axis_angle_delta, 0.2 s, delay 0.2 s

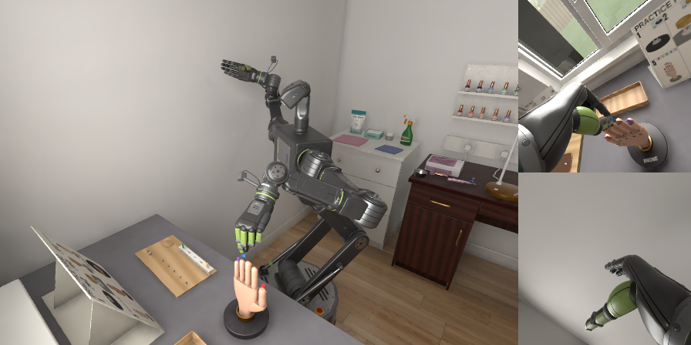R 273 -279 673, 88 39 27, 37 -92 14, 96, tips 15 -12 123, 21 106 124, 4 106 125, -13 107 122, -28 104 102. L 400 537 266, 15 13 -98, -70 -69 -19, 0, tips 15 -40 125, 17 -53 126, 7 -45 63, -11 -43 56, -22 -41 51. Base. Camera 535 1161 789, -25 -87 -42, -96 27 1

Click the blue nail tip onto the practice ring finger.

right position: 0.0 0.0 0.0; rotation: 0.37 0.93 0.01 0.1
left position: 0.1 -0.1 -0.1; thumb: 0.1 -1.0 -0.3; index: 0.2 0.9 -0.4; middle: 0.0 0.1 0.0; ring: 0.0 0.0 0.0; little: 0.0 0.0 0.0
base: 0.0 0.0 0.0
